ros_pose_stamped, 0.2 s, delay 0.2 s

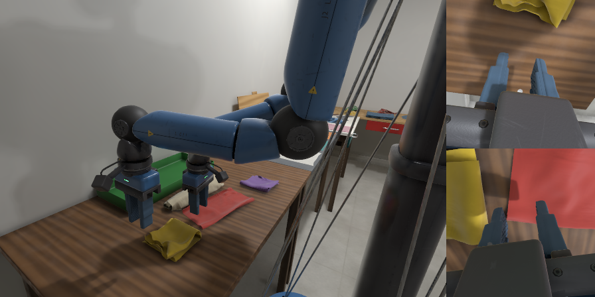R 383 136 59, 1 -5 -100, 9 -99 5, 36. L 397 335 122, 0 -1 -100, -100 0 0, 30. Base. Camera -2 626 456, 50 -80 -32, -84 -54 4
right_pose: {position: {x: 0.3828, y: 0.1359, z: 0.0586}, orientation: {x: 0.999, y: 0.046, z: 0.006, w: 0.025}}
right_gripper: {position: 0.0361}
left_pose: {position: {x: 0.3973, y: 0.3347, z: 0.1216}, orientation: {x: 0.709, y: -0.705, z: 0.002, w: 0.003}}
left_gripper: {position: 0.0296}
base: {forward: 0.0000, left: 0.0000, turn_left: 0.000}

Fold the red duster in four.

right_pose: {position: {x: 0.3736, y: 0.1376, z: 0.0570}, orientation: {x: 0.999, y: 0.046, z: 0.002, w: 0.024}}
left_pose: {position: {x: 0.3972, y: 0.3346, z: 0.1216}, orientation: {x: 0.709, y: -0.705, z: 0.002, w: 0.003}}
base: {forward: 0.0001, left: 0.0000, turn_left: 0.000}
